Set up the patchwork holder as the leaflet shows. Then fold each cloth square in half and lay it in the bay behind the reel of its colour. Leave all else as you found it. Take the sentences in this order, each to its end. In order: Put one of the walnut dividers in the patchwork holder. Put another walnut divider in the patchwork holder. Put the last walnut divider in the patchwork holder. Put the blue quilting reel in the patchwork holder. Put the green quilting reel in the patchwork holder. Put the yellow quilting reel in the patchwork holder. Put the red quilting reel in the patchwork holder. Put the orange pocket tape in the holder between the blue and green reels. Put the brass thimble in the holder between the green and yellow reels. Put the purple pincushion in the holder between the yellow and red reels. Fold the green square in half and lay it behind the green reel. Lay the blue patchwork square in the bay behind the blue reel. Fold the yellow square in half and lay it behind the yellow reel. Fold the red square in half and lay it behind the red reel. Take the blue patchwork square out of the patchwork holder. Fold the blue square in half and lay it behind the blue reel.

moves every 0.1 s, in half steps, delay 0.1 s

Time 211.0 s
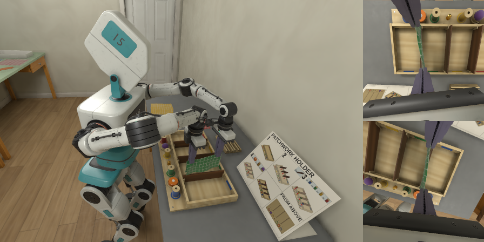C533 R522663415500600500538500408002e478579356 L557663429500600500463500593002e513597490

B500500513
R499500498 B500500506
L499500498
hold
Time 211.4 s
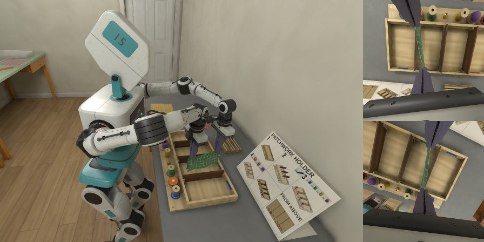C533 R523663419500600500542500409002e482579358 L557663435500600500458500591002e511597494

hold
hold
hold
hold
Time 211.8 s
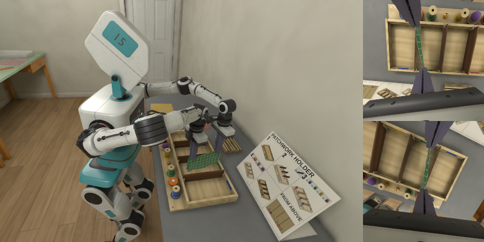C533 R523663419500600500542500409002e482579358 L557663435500600500459500591002e511597494

hold
R500504500500502500500 L501504497500502500500
R500510500500506500500 L503508492500504500500
R498514501500510500500 L505514487500508500500
R498516501500512500500 L507516486500512500500
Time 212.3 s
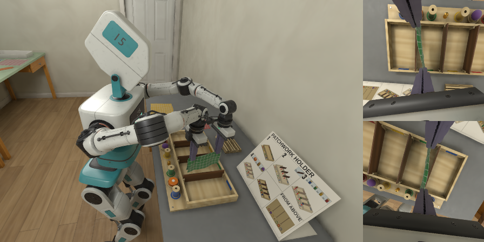C533 R523664419500600500539500408002e483579358 L558664434500600500461500592002e511598493

R498520501500514500500 L506518484499514498500
R499520503500516500500 L506520484499516498500
R499520503500516500500 L507522481500516500500
R501522502500514500500 L505522482500514500500
